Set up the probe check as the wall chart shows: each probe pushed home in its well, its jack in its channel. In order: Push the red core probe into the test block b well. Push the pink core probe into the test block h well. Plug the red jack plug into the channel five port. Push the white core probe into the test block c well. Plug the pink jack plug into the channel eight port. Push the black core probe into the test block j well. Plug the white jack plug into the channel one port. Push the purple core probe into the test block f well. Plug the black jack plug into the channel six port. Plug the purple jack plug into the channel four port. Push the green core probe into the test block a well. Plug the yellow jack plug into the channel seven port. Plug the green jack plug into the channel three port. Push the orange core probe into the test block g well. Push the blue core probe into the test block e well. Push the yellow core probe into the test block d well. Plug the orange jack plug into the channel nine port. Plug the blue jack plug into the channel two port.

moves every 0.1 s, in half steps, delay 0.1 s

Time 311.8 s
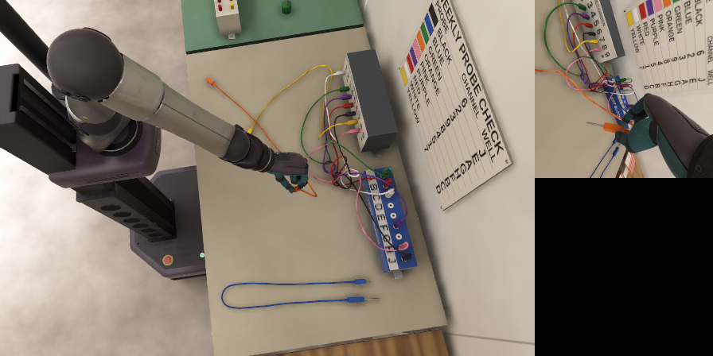C571 R509740325520584450592500539002t515534624i516557626m507545562r490543556l478542551e432619338

R644478441477512490500e585540551
R648478446478512492500e591550561
R649480448478512492500e596560575
R650480449477512493500e599572588
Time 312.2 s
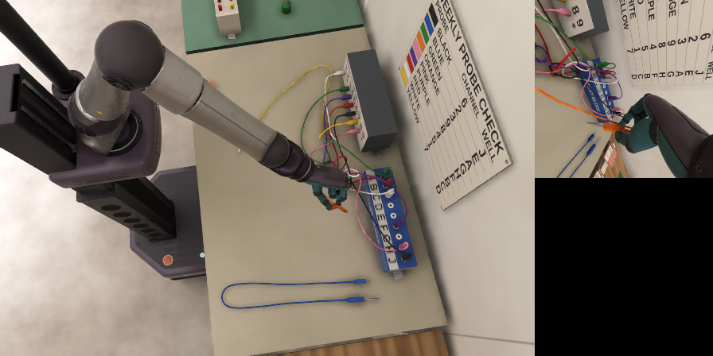C571 R533737314520576438595501531002t515534624i516557626m507545562r490543556l478542551e446627347

R650482452477512493500e603590603
R645490461479510493500e602612616
R636500473485508494500
R619518491489504496500
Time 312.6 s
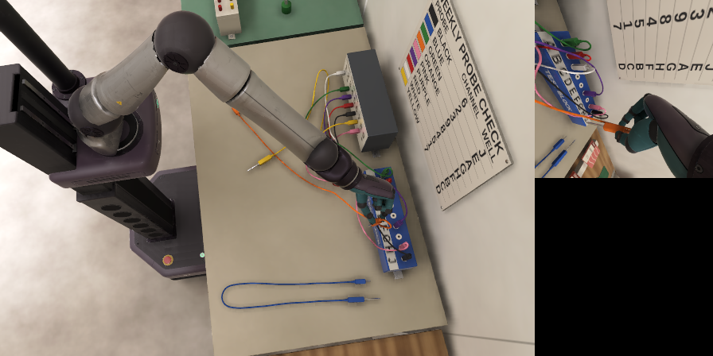C571 R555734305517569429597501525002t515534624i516557626m507545562r490543556l478542551e459638360

R601536506
R574552514
R545558513
R522550506499498498500
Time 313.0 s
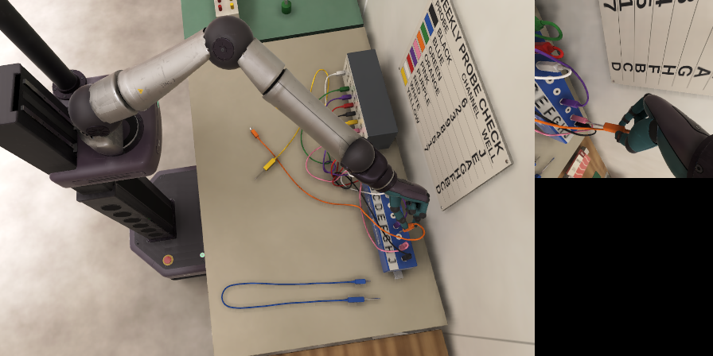C571 R574740304517565426597501523002t515534624i516557626m507545562r490543556l478542551e473666377

R507534502
R502518499
hold
hold
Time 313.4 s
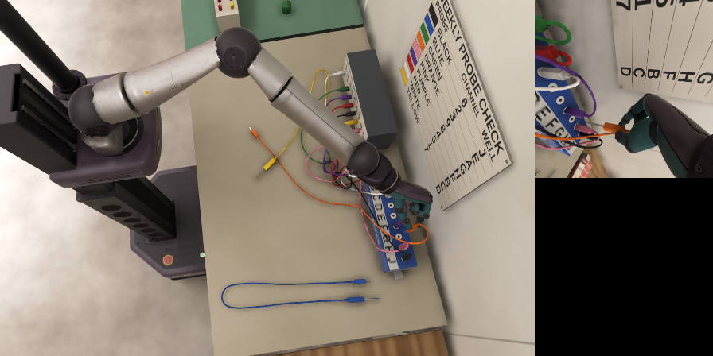C571 R576746305518564426597501524002t515534624i516557626m507545562r490543556l478542551e474669376

R497500500
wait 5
R496498498
hold
hold
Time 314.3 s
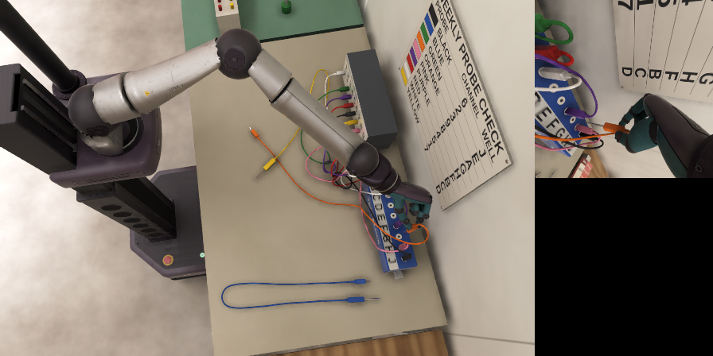C571 R576746305518564426597501524002t515534624i516557626m507545562r490543556l478542551e474669376

Rt505525490
hold
hold
hold
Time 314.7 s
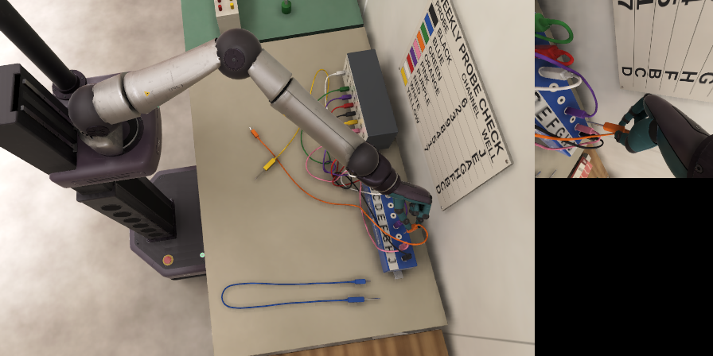C571 R576746305518564426597501524002t516534624i516557626m507545562r490543556l478542551e474669376

hold
R494510499499500498500
R492522499496500498500
R490532500495500496500
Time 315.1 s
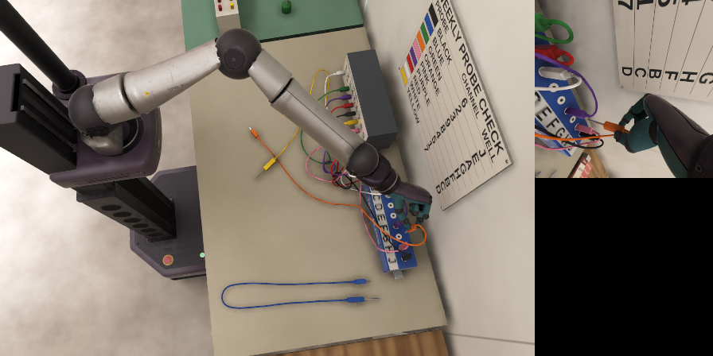C571 R576746305518564426597501524002t517534624i516557626m507545562r490543556l478542551e474669376

R493536501493500498500
R496532501
R497524502t502525490i505475488
R496514501499500498500
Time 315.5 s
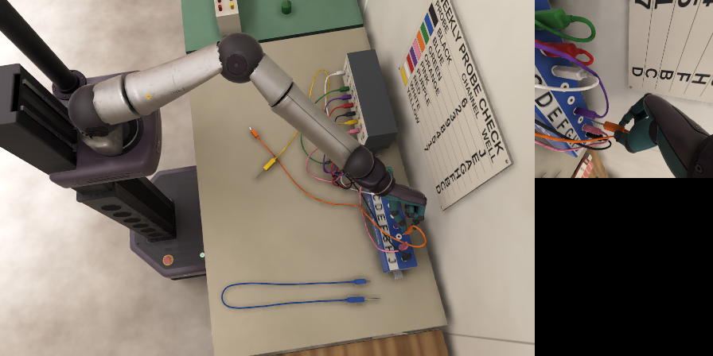C571 R575752305518562423597500524002t517534624i516557626m507545562r490543556l478542551e475671375

hold
hold
hold
hold
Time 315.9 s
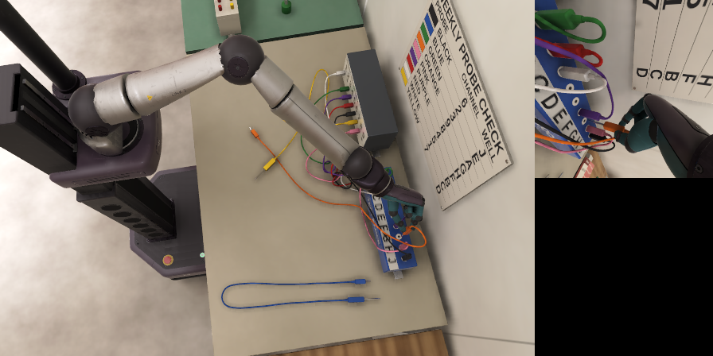C571 R575754305519561423597500523002t517534624i516557626m507545562r490543556l478542551e475671374

R495500496
R492500496501500502500
R492504493
R495506494t501525490
R498510494
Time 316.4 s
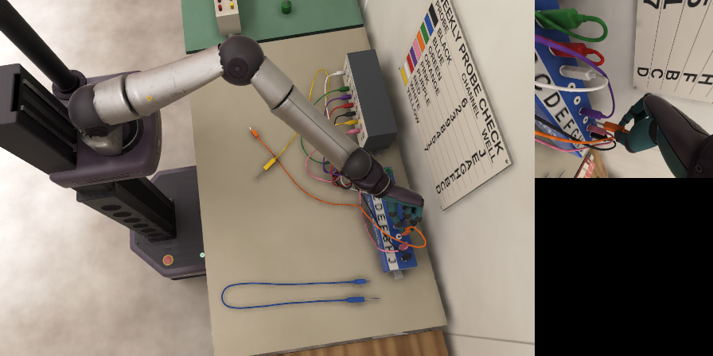C571 R574755304518562423597500523002t517534624i516557626m507545562r490543556l478542551e475671373

R498510497
hold
hold
hold
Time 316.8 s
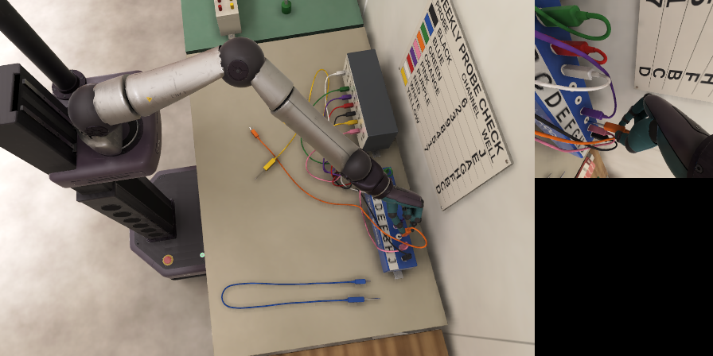C571 R575755304519561423597500524002t516534624i516557626m507545562r490543556l478542551e476672373

R496498498
R496490498
R499490498
hold
R500496500
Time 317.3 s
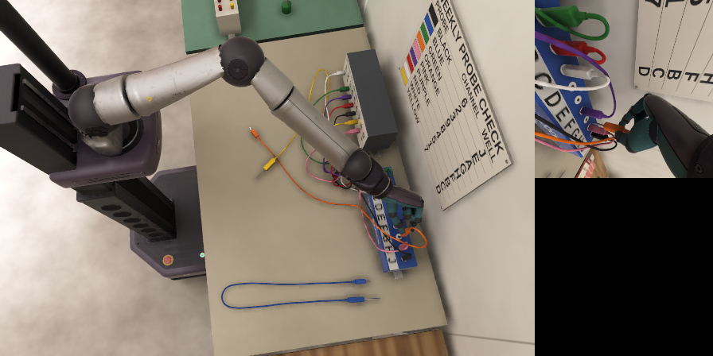C571 R575754304518562423597500523002t516534624i516557626m507545562r490543556l478542551e475671373

R500502500
R499508498
R499510498
hold
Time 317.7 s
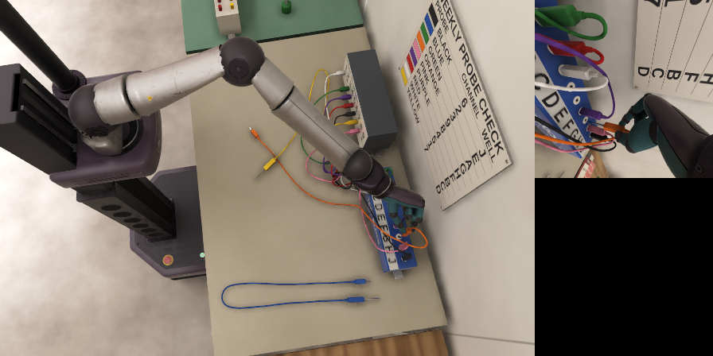C571 R575755304518562423597500523002t516534624i516557626m507545562r490543556l478542551e476672374

R497506500
hold
R496504498500500500500
R496504498
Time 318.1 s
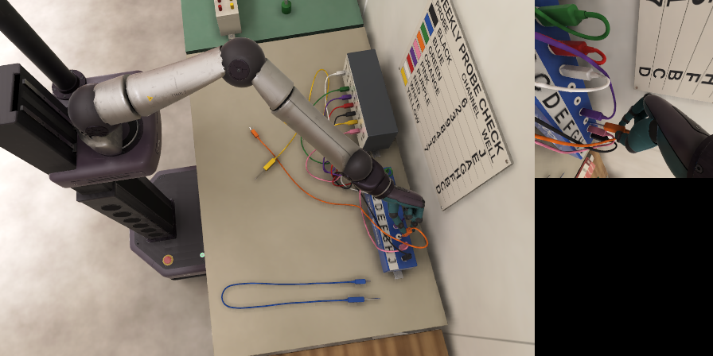C571 R575755304518561423597500523001t515534624i516557626m507545562r490543556l478542551e476673374

hold
R496500498
R496492498
R496490501
R497490502
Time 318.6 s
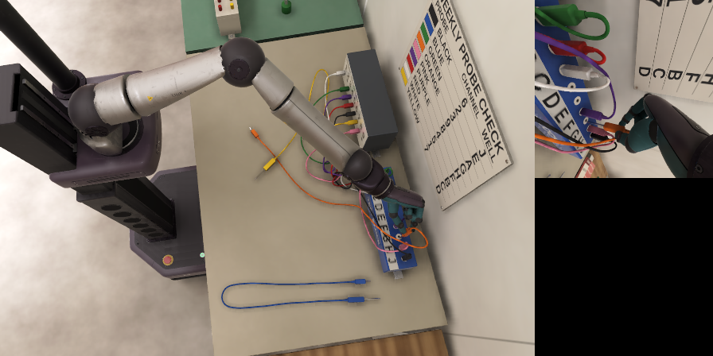C571 R575755304518561423597500523002t516534624i516557626m507545562r490543556l478542551e476672374

R496494505
R495500504
R497506502
R497510500
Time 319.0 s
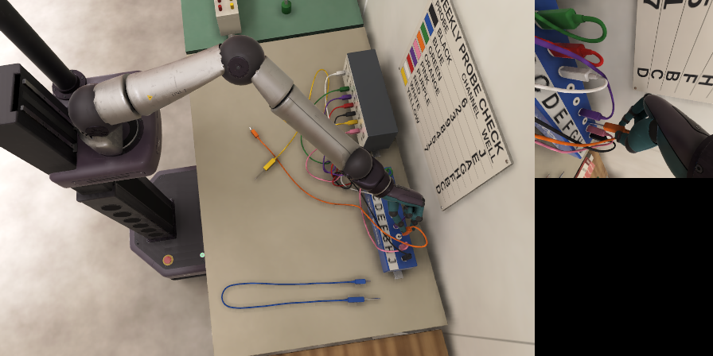C571 R575754305518561423597500523002t516534624i516557626m507545562r490543556l478542551e475672375

R497510500
hold
hold
hold
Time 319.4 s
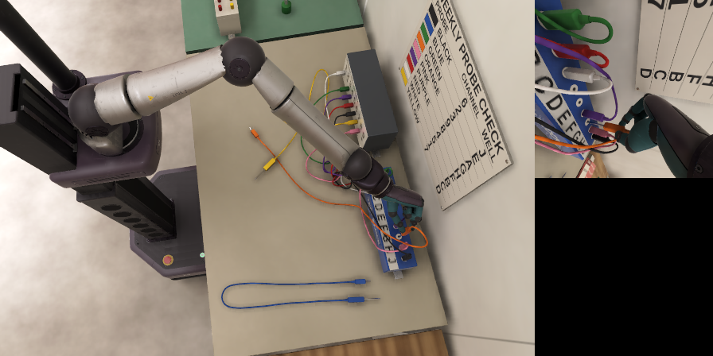C571 R575756305518561423597500523002t516534624i516557626m507545562r490543556l478542551e476673374

R495506496503500500500t504529487i506471485
R495514494506500501500t505536482i508465479
R494520492t505537481i508464478
R494522495
R493524498
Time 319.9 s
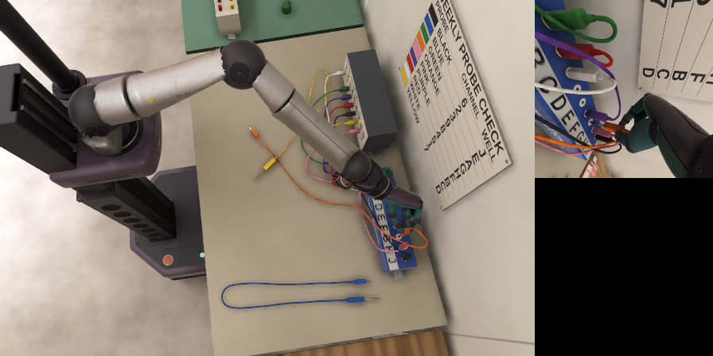C571 R575758304518563424597500523001t516535624i516557625m507545562r490543556l478542551e476673372

R492526499
R490530497e505512484
R492532496e506516485
R493534498e506520488
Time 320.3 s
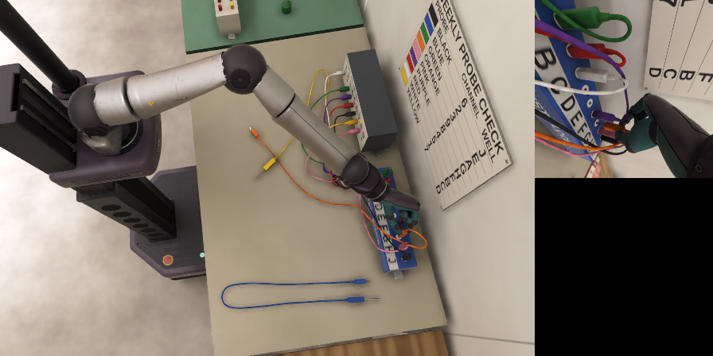C571 R574761304519563425597500524001t516535624i516557626m507545562r490543556l478542551e476673370

R493538498e507526492
R495536496t505537481i508462478e507526492
R495532496
R493526498
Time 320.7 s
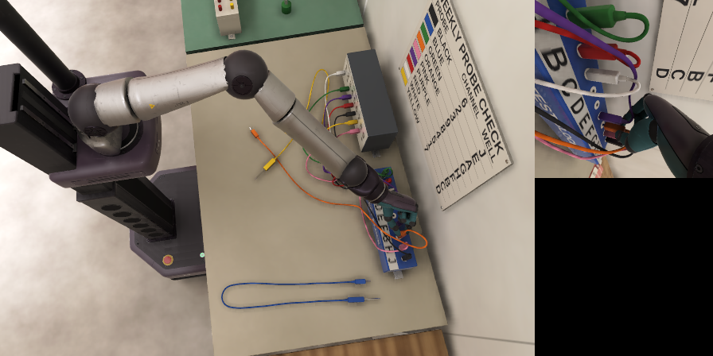C571 R574765304519563425597499524001t515535624i516557626m507545562r490543556l478542551e477676368

R493522498
R493522498
hold
hold
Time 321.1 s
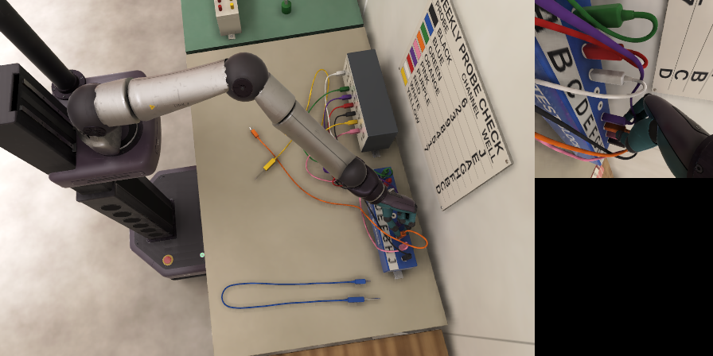C571 R574767304519563424597499523001t514536624i516557626m507545562r490543556l478542551e477677368

R495516496t505536482
R496510498t504527488i506471485m500500502r500499502l500499501
R499504498t502509497i502490496m500499507r500498506l501499503
R499500498t501496500i500505499m500499510r500498509l501498507
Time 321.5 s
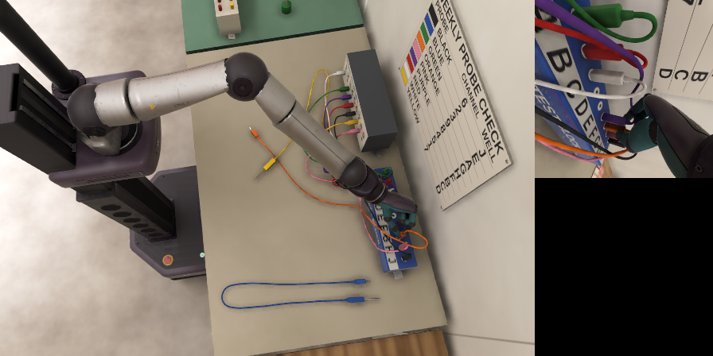C571 R574766304519563425597499523001t515535624i516558626m507544564r490542558l478541552e477677368

R497498500t500495501i499507500m500499509l500498505
Rt500495501i499507500m500500507l500499502
R496494505i499506500m499500505r500500502l500500502
R495490509i500501500m499501505
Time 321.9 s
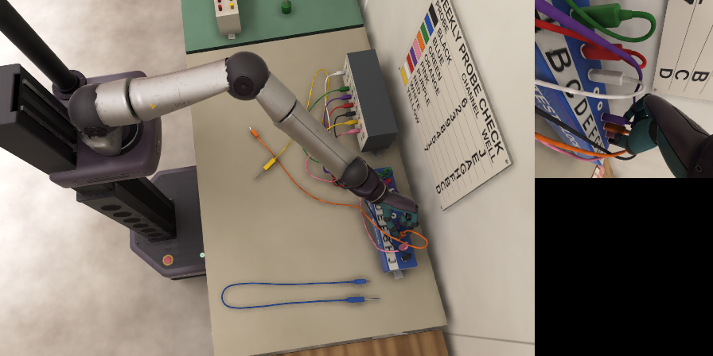C571 R575766304518563425597500523009t515530625i515564625m507543573r490541565l478539557e477677369

R492480522t501500500
R489470531l500500501
R482460539506500501500t500501500i500499500
R474454538513502500500
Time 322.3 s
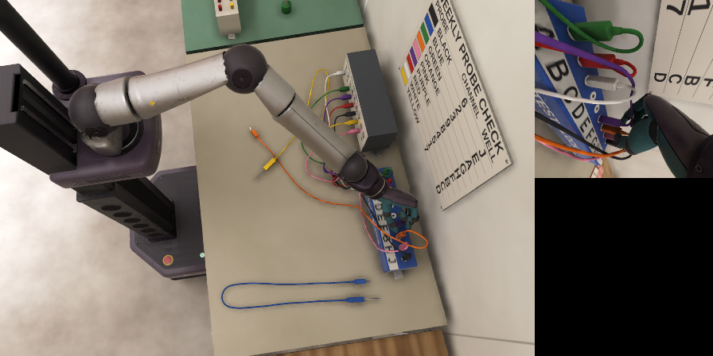C571 R573762309518564425597500524010t515529625i515565625m506544577r490541566l478539559e476673373

R461456515530502500500m500500498l501500501
R451460490544504498500
R447464465558504493500i500498500m500500498
R446464450565504490500i500494499m500499498e427422268
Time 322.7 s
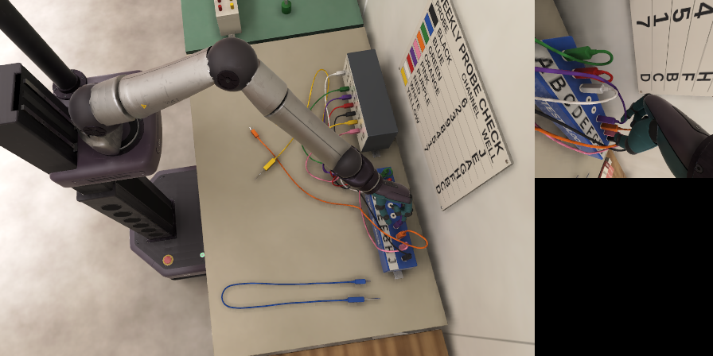C571 R568758311517576437598496521013t515530625i515571627m506544576r490541566l479539560e473660363

R444462435570510486500i500488498e408454260
R440462423572518482500i500481497
R437462412572528479500i499475496
R439468411571538480500i500480496
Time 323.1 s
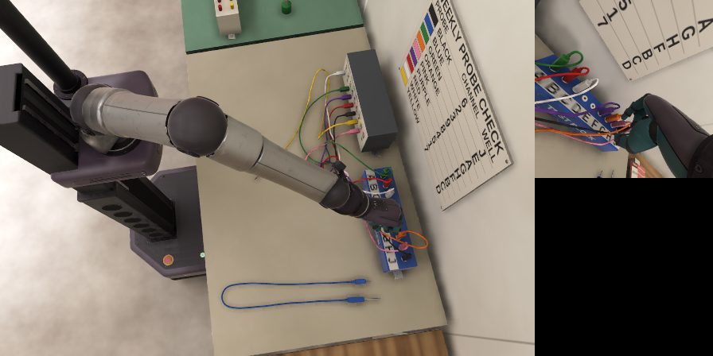C571 R559755303520593469598483511010t515530625i515567626m506543574r490541566l479539560e460650326

R449484421568542480500i500499500
R454494427565548480500i499505501
R449498428560554479500i499506501
R448500429555558480500
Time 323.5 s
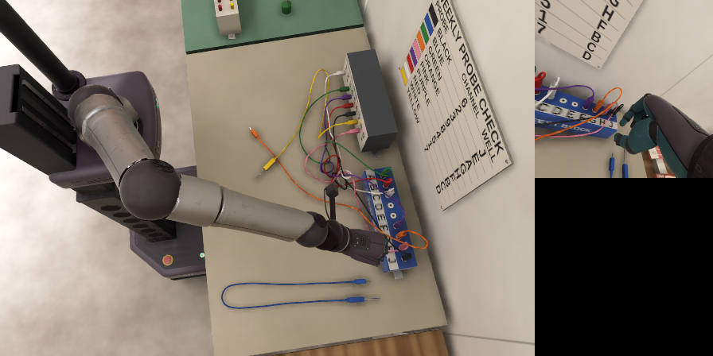C571 R550752289529596504592473473007t515530625i515561625m506543574r490541566l479539560e438656296

R447504432549562482500
R448510434546566484500
R451516437542566485500
R453526440537566486500
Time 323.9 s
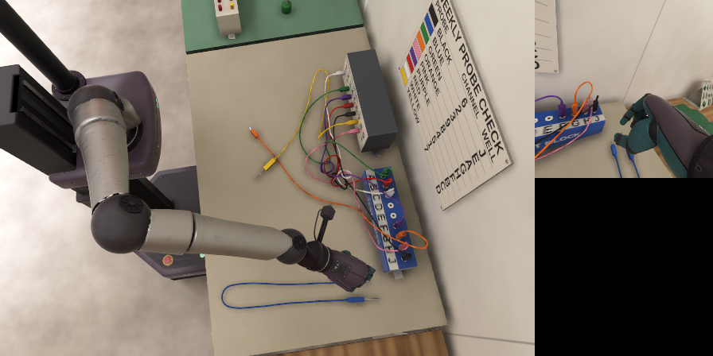C571 R542753278542589517572478435008t515530625i515563625m506543574r490541566l479539560e427663286

R459536443533566487500
R465548449530566490500
R470558452527566492500e492572476
R474566454524564492500e501576482
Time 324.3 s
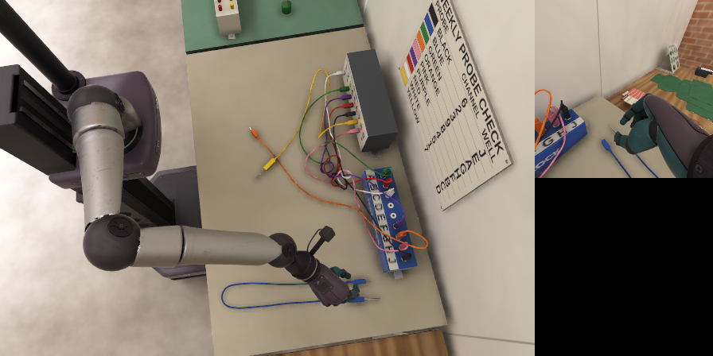C571 R537761269554583514541489409008t515530625i515563625m506543574r490541566l479539560e422673281

R477570457521560491500e507578487
R479570463518552491500e508574491
R483566475514538492500
R488562484508526494500
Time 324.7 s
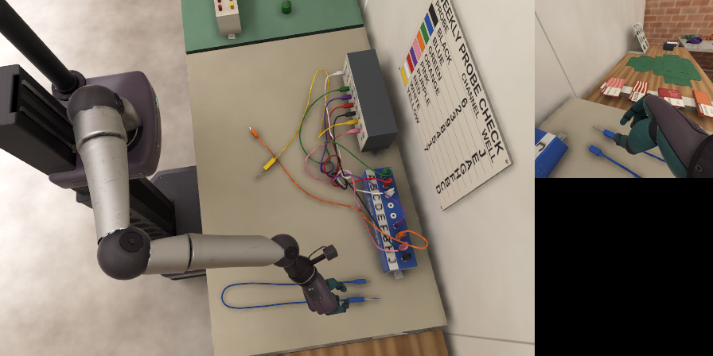C571 R534772262561579506511499401008t515530625i515563625m506543574r490541566l479539560e423685279

R492550493505514496500
R496536498
R497518500
hold
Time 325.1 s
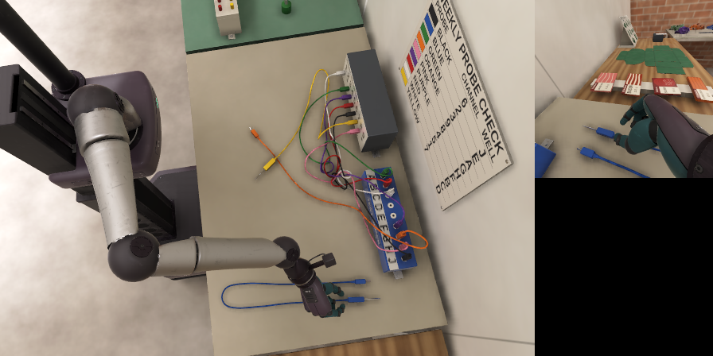C571 R533780261563578504504501400008t515530625i515563625m506543574r490541566l479539560e425691279

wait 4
R498498504
hold
hold
hold
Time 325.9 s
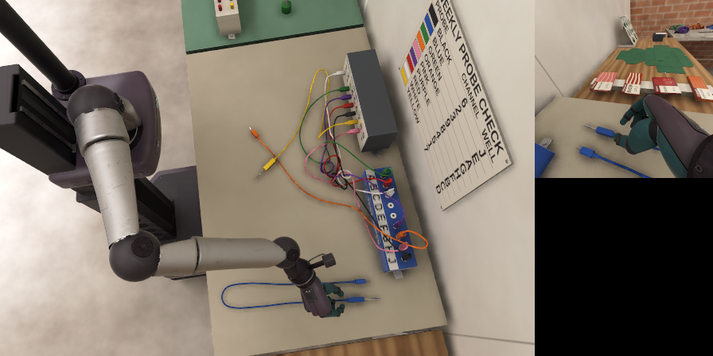C571 R533780261563578503505501400008t515530625i515563625m506543574r490541566l479539560e425691279

R510502503t500497499i500504500
R521508504499502498500
R536520505t500498500
R543528507498502497500
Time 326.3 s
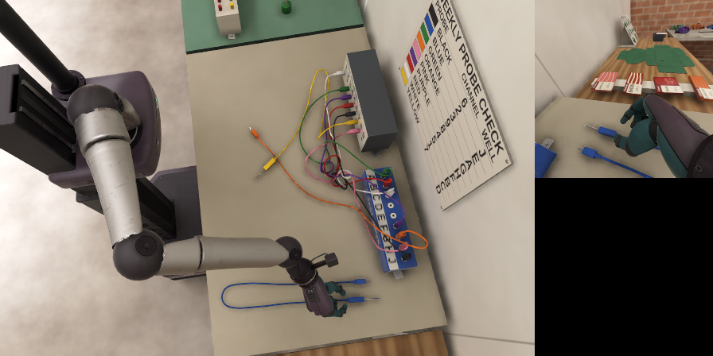C571 R536781261563577503504500400012t515528624i516566625m506543574r490541566l479539560e428693280

R538534506
R525534503499502498500e524540514
R511528501
R504522502
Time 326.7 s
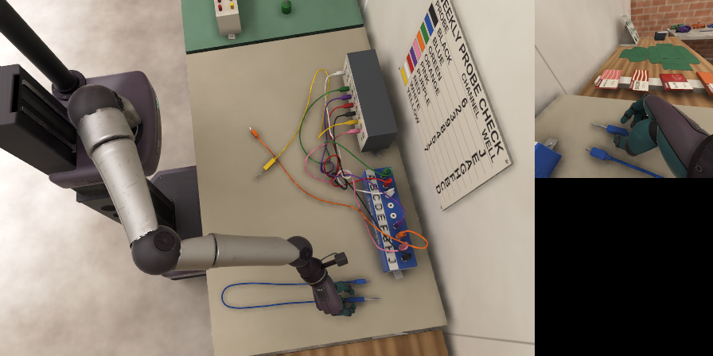C571 R541786262564577502503500400012t515528625i516566625m506543574r490541566l479539560e432698283

hold
hold
R498500501
hold
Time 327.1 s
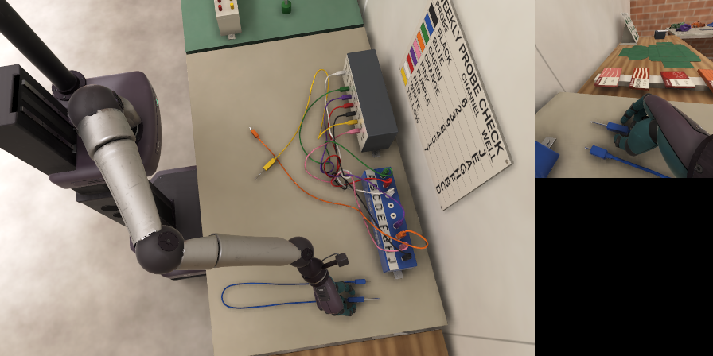C571 R542789262564577502503500400012t515528625i516566625m506543574r490541566l479539560e433701283

hold
Rt500506500i499497501
R498496501i500497500
Rt500506500i500495500
Rt500505500i501494500
Rt500505500
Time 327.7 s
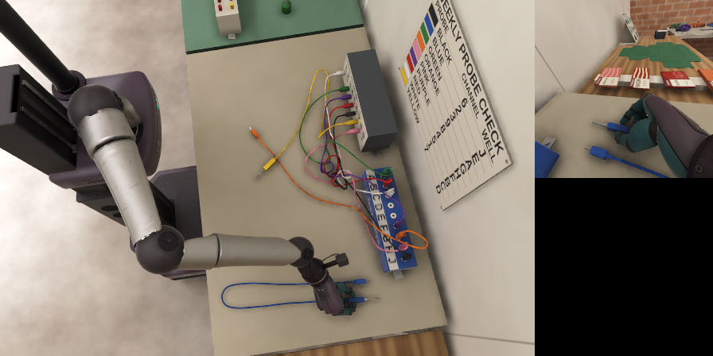C571 R542789262564577502503500400003t515534625i516562626m506543574r490541566l479539560e433701284

Rt500505500i500494500
Rt501509497i501491497m500500499r500500499l500500499
Rt502518493i503482493m500500497r500500497l500500497
Rt503526488i505475488
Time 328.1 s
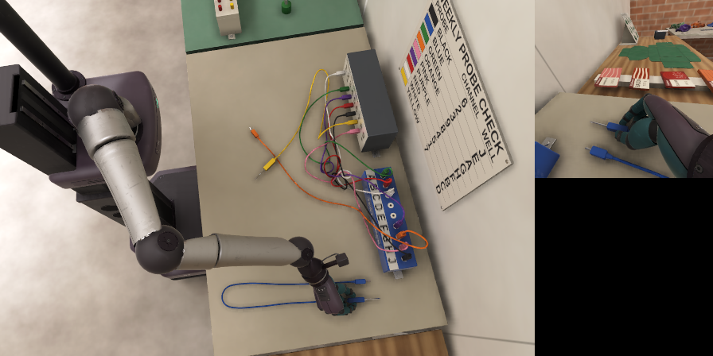C571 R542789262564577502503500400001t515535625i516560626m506543574r490541565l479539559e433701283

Rt503525489m500500497r500500497l501500497
Rt503526489i505475489m500500497r500500497l501500498
Rm500500497l501501498
Rm500500497r500500497l500500498
hold
Rm500500497r500501497l500500498
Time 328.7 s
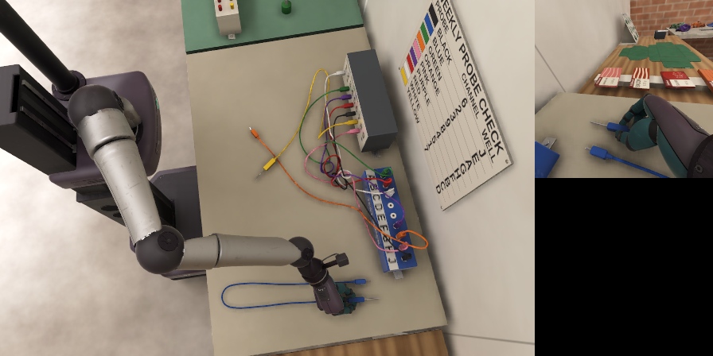C571 R542789262564577502503500400000t515536624i516559625m506544568r490540559l479540554e433701283

hold
Rm500500497r500501498l500501498
hold
Rm500501498r499501498
hold
Rm500501498r499501499l500501499
R498490501
R497478502
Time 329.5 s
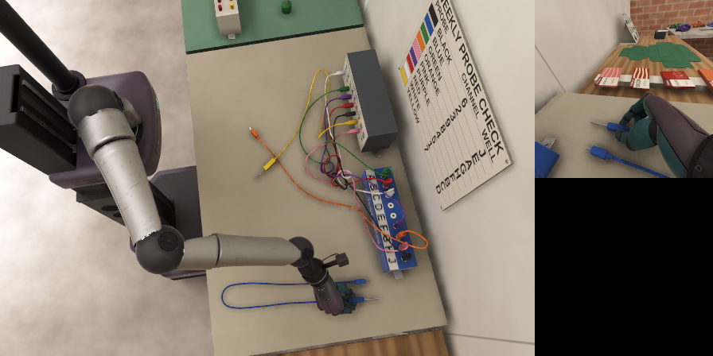C571 R542789262564577502503500400001t515536624i516559625m506545563r490542556l478541551e433701283

R495460504500498503500
R493442508499494506500
R490426513498484517500
R483420521496472528500e491396502
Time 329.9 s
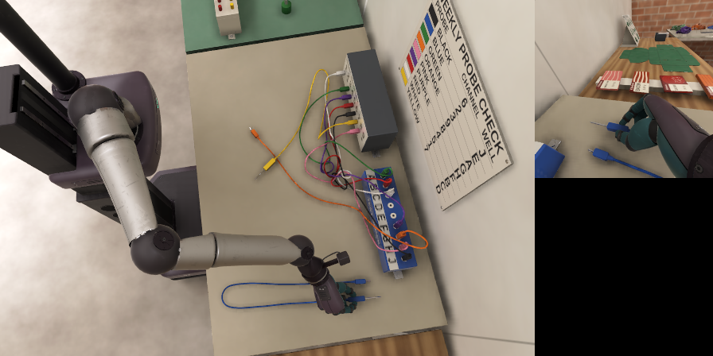C571 R541782262562578503505500400001t515536624i516559625m506545562r490542556l478542551e433696283

R476416531493460543500e499384511
R472416539489450551500
R470416546484446558500
R468418550480442559500
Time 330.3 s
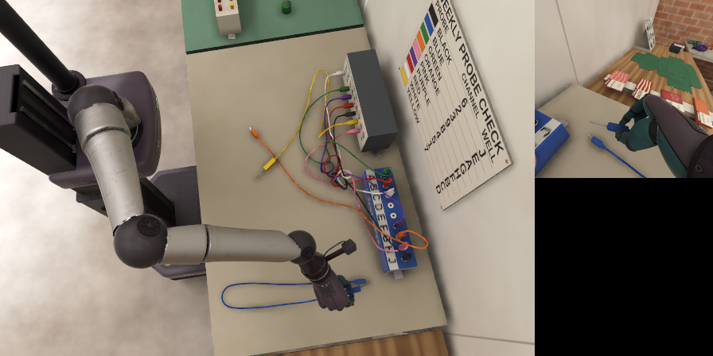C571 R536768268536593511531499405001t515536624i516559625m506545562r490542556l478542551e432673285

R470420553475442555500
R473426556470440553500
R483432563467440549500e514440537
R493440569464438545500e519452538
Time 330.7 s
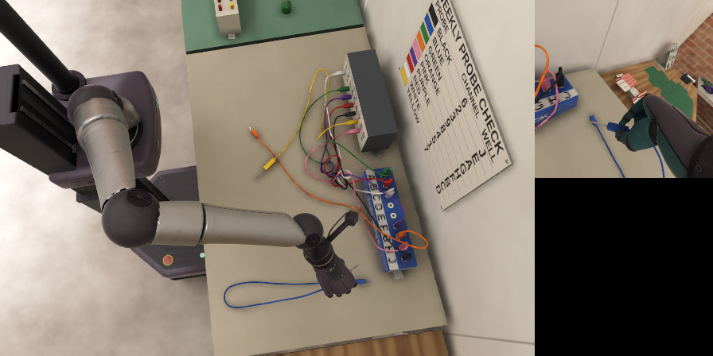C571 R531756277504600501561499421001t515536624i516559625m506545562r490542556l478542551e434659292

R505448575461436541500
R511454580459434535500
R514456583456432529500
R514456583456432524500
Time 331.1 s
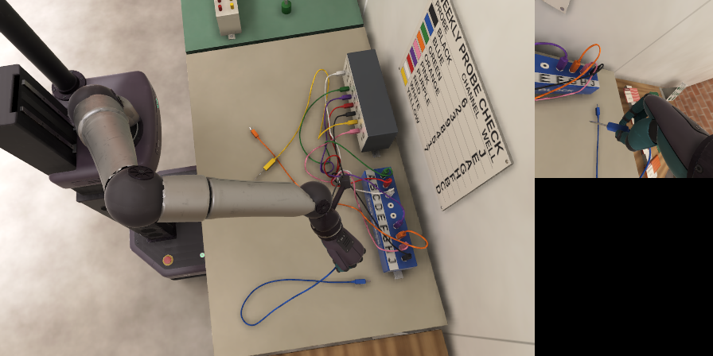C571 R532748287487597479584499445001t515536624i516559625m506545562r490542556l478542551e437653297

R514456583452434520500
R518458582453434514500e520464545
R533462581453436508500e523476543
R551468579455436504500e529490538
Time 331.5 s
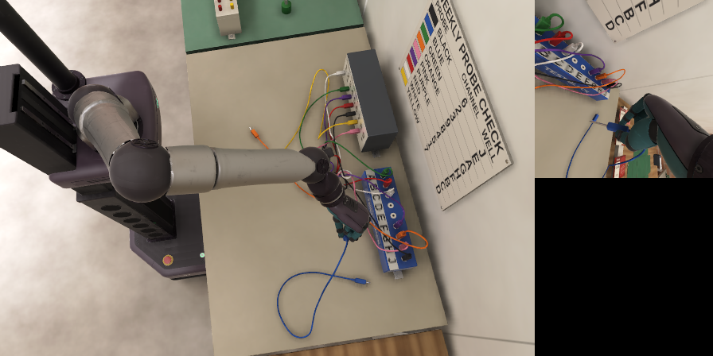C571 R535741299491586450598500482001t515536624i516559625m506545562r490542556l478542551e441646306

R577474577460438501500e541506537
R600478574465440497500e550520535
R616486567471448495500e559536533
R617498559475456494500e562550531
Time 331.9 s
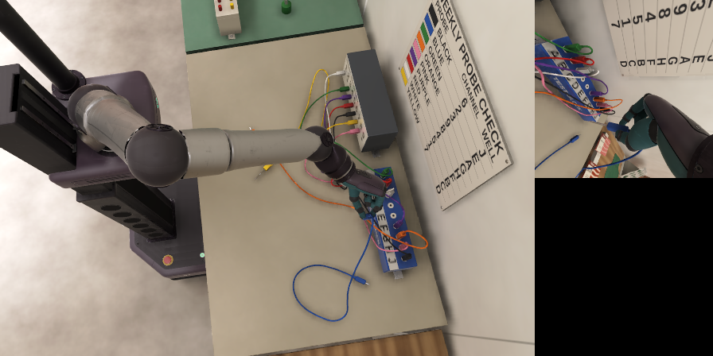C571 R552736313515571431598500521001t515536624i516559625m506545562r490542556l478542551e449647313

R607516543484468495500
R590536531491480495500
R566550517
R543554510
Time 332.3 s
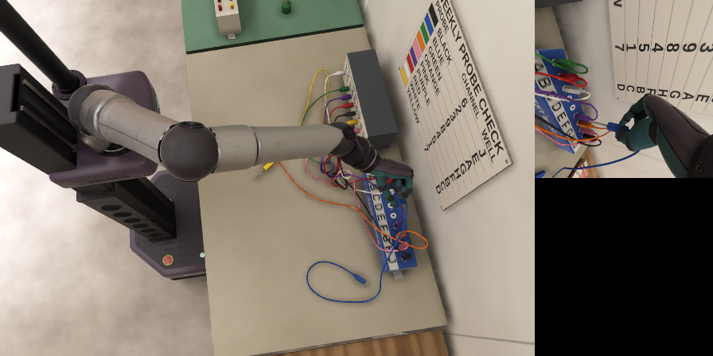C571 R569740319526565428594500535001t515536624i516559625m506545562r490542556l478542551e459657318

R524544504
R508530501
R502516499
hold
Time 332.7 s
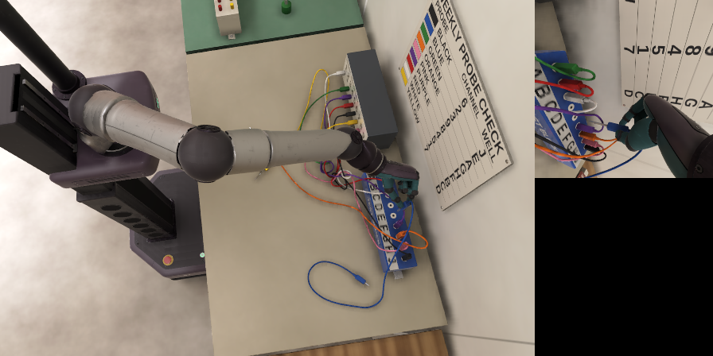C571 R572747319527564428594500535001t515536624i516559625m506545562r490542556l478542551e463663319

hold
hold
hold
R497512502497500500500
R496526505494500499500e511526501
